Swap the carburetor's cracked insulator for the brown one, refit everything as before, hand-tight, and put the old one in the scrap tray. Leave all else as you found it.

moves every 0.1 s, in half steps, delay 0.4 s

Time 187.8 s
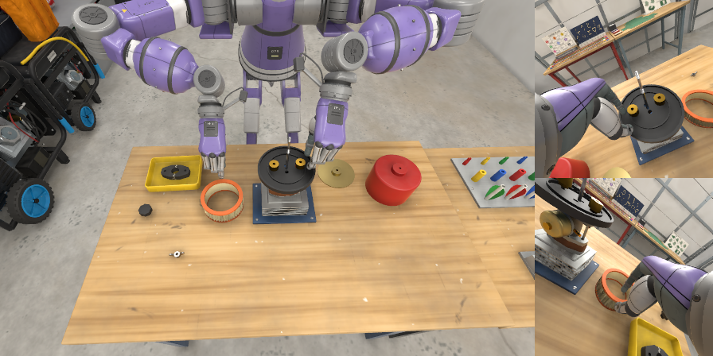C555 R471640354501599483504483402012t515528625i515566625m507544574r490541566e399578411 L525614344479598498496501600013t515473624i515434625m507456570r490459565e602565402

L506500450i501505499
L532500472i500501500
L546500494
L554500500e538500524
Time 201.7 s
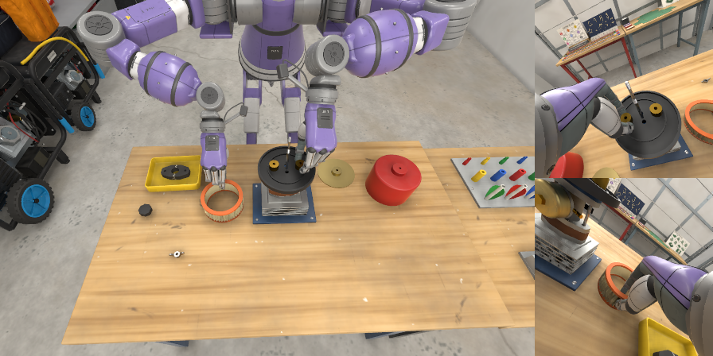C555 R470649351501598482504482402004t515533625i515562626m507544574r490541566e401581408 L520615340480598496482500598009t517471624i515437625m507456563r490458556e595565398

Rt501510496i502490496m500500497r500500497 Lt499504500i500496500m500500506r500500507
Rt501512496i502488496 Lt499501500m500500506r500500505
Rm500500497r500500497 L500490500t499500500m500500506r500500504
Rm500500497r500500497 L500476500m500500502
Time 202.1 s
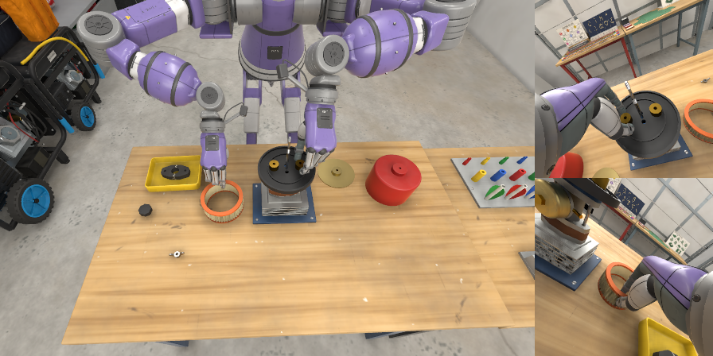C555 R470648351501598482504482402000t515536625i516558626m507544574r490541566e401581408 L520615340480598496482500598015t517474624i515433625m507456565r490459557e595565398

Rm500500497 L500464500m500500502
Rm500500497r500500497 L500464500
L500470500
Rm500500497r500501497
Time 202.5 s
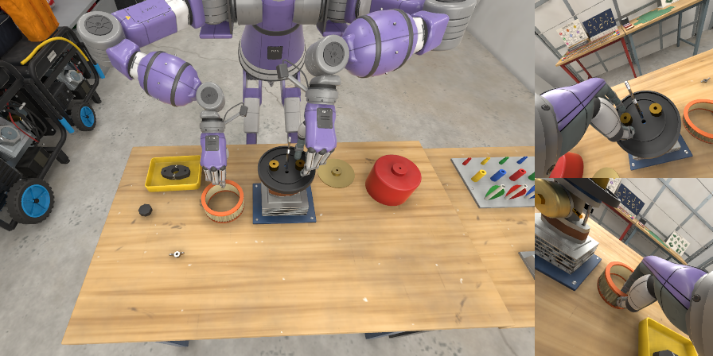C555 R470649351501598482504482402000t515538624i516557625m507544571r490541563e401581408 L520615340480598496482500598020t516478624i515429625m507457572r490460565e595564398

hold
Rm500500497r500501498
hold
Rm500501497r500501499 Lt499501500i500498500m499500501
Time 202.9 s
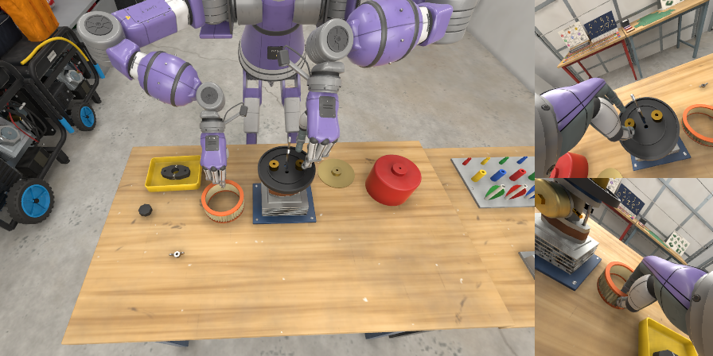C555 R470649351501598482504482402000t515537624i516557625m507544568r490541559e401581408 L520608340480598496482500598020t515478624i515429625m507457574r490460566e595562398

Lt499509502i501489502m499498514
Lt499521501i503477501m498486535
Lt500529499i507472499m499455547
Lt501525497i506478497m500445536
Li505488497m502455515
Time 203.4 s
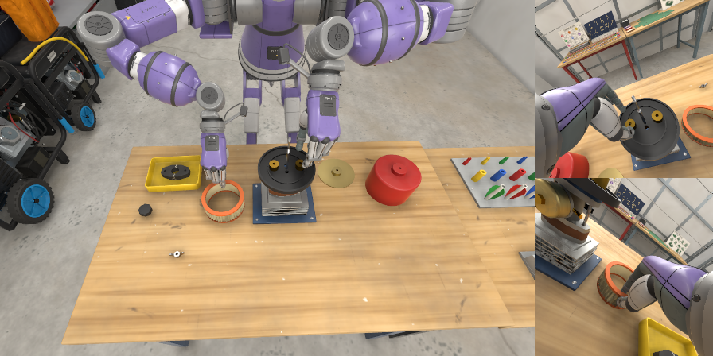C555 R470649351501598482504482402000t515537624i516557625m507544564r490542557e401581408 L520608340480598496482500598020t515478624i515428625m506457574r490460566e595561398

Lm502475501
hold
Lt500501500i501499500
hold
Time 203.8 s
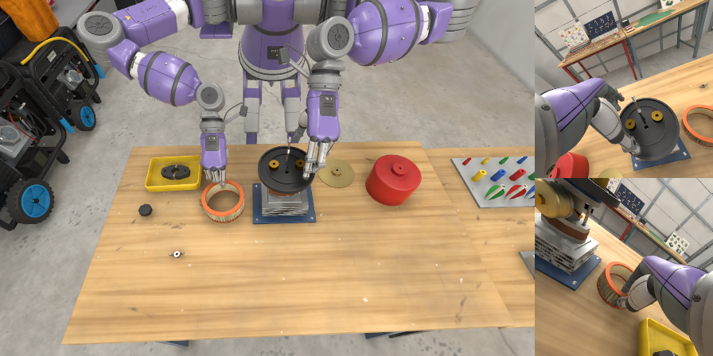C555 R470649351501598482504482402000t515537624i516557625m507545563r490543556e401581408 L520608340480598496482500598090t515508624i522397625m505410626r490460566e595561398

hold
R500476500 L516502514500502500500t500491501i500508501m500505500
R502448500 L534506530500504498500t500488501i500512501m500510500e536498524
R506418500 L552520546500504498500t500489501i500512501m500513501e552504536
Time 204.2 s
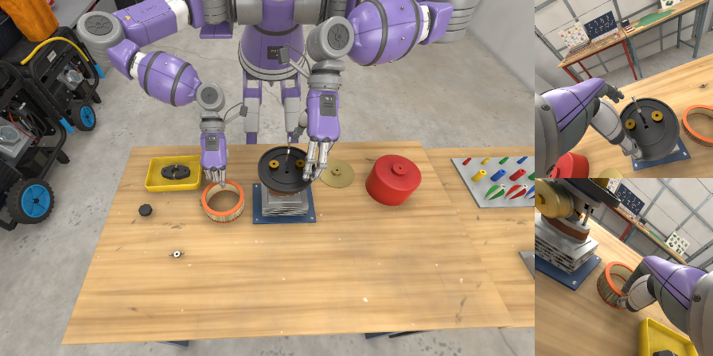C555 R470649351501598482504482402000t515537624i516557625m507545563r490543556e401581408 L520608340480598496482500598096t515512623i524393624m507394625r490460566e595561398

R510402502 L560536552500506496500t500489500i500512500m500513500e562514544
R510394502 L558556550502508496500t500487500i500512500m500512500
R512392500 L554568546502508496500t500488500i500511500m500512500
R512394500e504448504 L550574544502506498500t500488500i500511500m500512500
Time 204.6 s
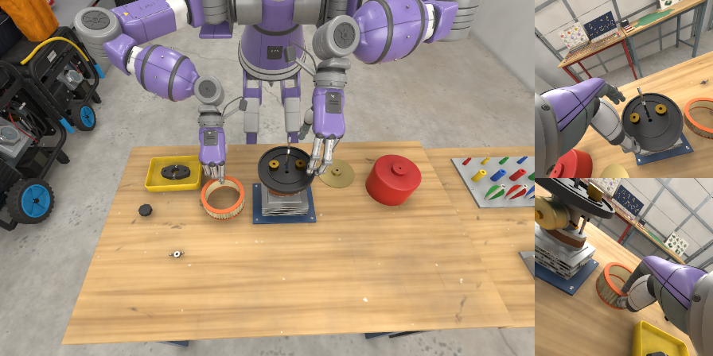C555 R471642351501598482504482402000t515538624i516557626m507545563r490543556e401579409 L525609344481598496483501599085t515502624i524404625m506401625r490460566e599562400

R512392500e508442504 L550576544502506498500t500497500i500501500m500501500
R514390500e508446504 L552576546502506496500t500493499i500503499m500502499r500500498
R514392500e514450502 L550574546500506496500t500499500i500502500m500503500r500500501
R512392500e516450502 L548574544500506498500i500502500m500503500r500500501
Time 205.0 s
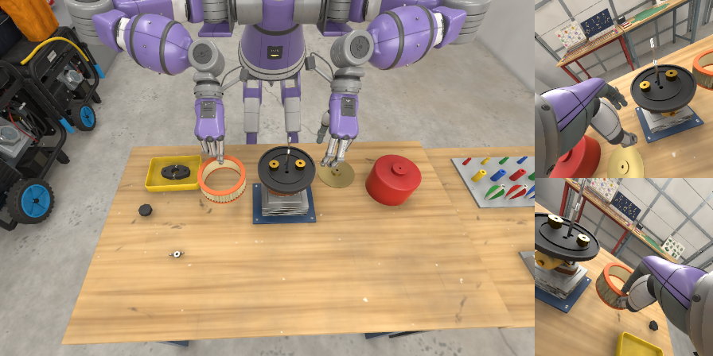C555 R473620351501598482504482402000t515538624i516557626m507545563r490543556e400570410 L537620354483598497488501599056t515489624i524418626m506417625r490460566e611567409

R516388500 L546568540500506498500t500495500i500504500m500505500r500500499
R526394502e526464488 L536552530500506498500t499500500i500501500m500501500r500500501
R540404502t503511497e540464478 L526538522502504498500t500496500i500503500m500502500r500500499
R562424504e558470462 L514520510t500502500i500499500m500499500r500500501
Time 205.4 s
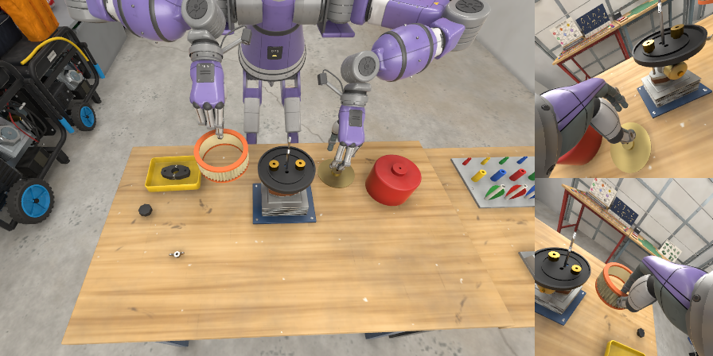C555 R475598351501598482504482402000t515538624i516557626m507545563r490543556e402559411 L547636363485599498492500600046t515483624i524422625m506422625r490460565e620575419

R586444504e572472452
R600470504 L500500500i500499500
R606492504
R598520506 Lm500501500
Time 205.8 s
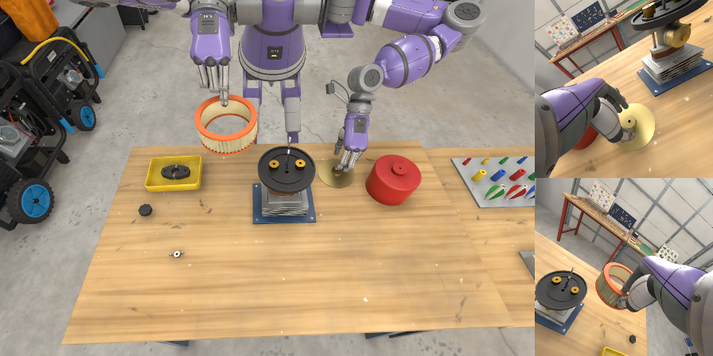C555 R482577351501598482504482402000t515538624i516557626m507545563r490543556e408550409 L554646369486599500496500600042t515481624i524425625m506424625r490460565e625580428

R584544504 L500500500
R550574502e536520474
R520596500e508534480
R502602500e494540484
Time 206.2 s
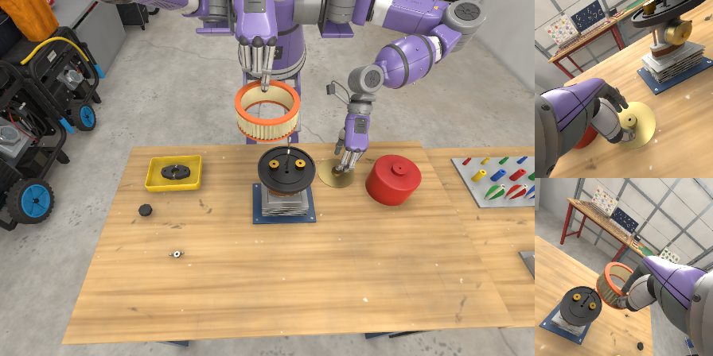C555 R502572352501598483504482402000t515538625i516557626m507545563r490543556e425544399 L554646370486599500496500600044t515483624i524424625m506423625r490460566e626580428

R498592500
R498570500
R500546500
R500524500
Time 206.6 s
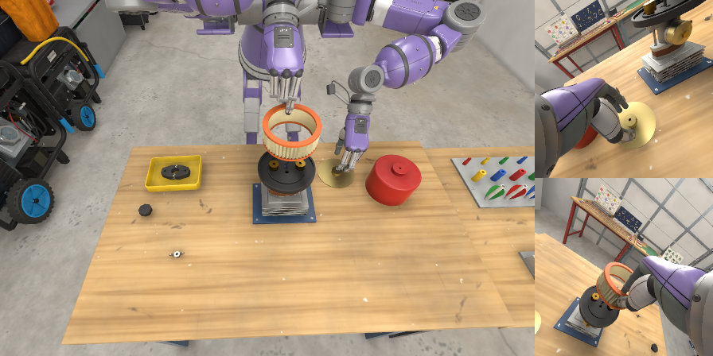C555 R511585353500598482504482402000t515538625i516557626m507545563r490543556e434547393 L554646370486599500496500600044t515483624i524424625m506424625r490460566e626580428

hold
hold
hold
R500518500 L500520488
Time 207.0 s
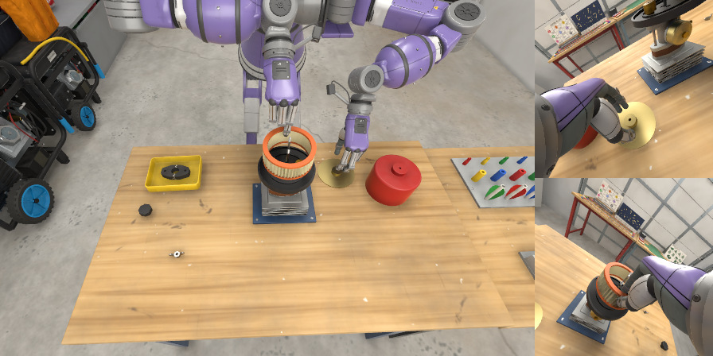C555 R511601353501598482504482402000t515538625i516557626m507545563r490543556e434555391 L554646370486599500496500600044t515483624i524424625m506424625r490460566e626580429

R498538500 L500538480498500500500
R498544500 L500544482
R500534500498498498500 L500538492e492510488
R500518500 L500524498
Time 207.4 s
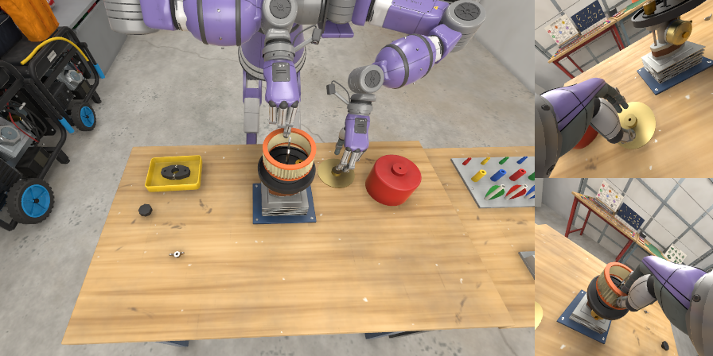C555 R511601353501598482504482402000t515538625i516557626m507545563r490543556e434555390 L554646370486599500496500600044t515483624i524424625m506424625r490460566e626580429

R500506500500500500500
hold
Lm500498501
Rt501508497i501491497 Lt500497500i500503500m500501501
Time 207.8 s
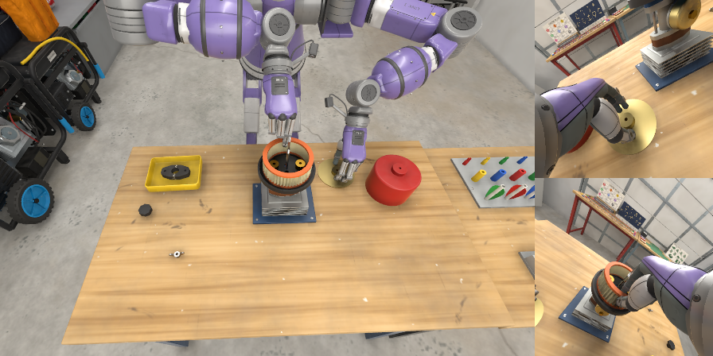C555 R511609353502598482504482402000t515538625i516557626m507545563r490543556e433560389 L554655366486599499496500600044t515483624i524424625m506424625r490460566e624583426

Rt500503499i500497499 Lt500495500i500505500m500504501
Rt500499500i500501500
Rt500499500 Lt500496500i500505500m500505500
Rt500498500i500502500 Lt500496500i500505500m500505500
Rt501498500i500502500 Li500505500m500505500
